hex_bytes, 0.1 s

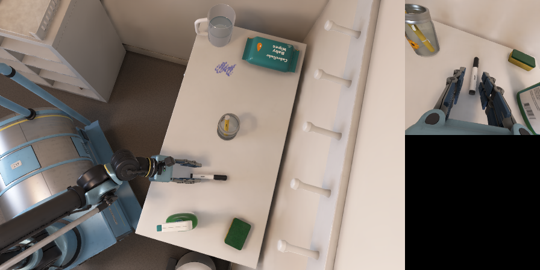R -34 1079 93, 81 58 -5, -7 1 -100, 41. Camera 1934, 0 98 21, 100 0 0

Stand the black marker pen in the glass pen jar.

7D081C81B800800800A86
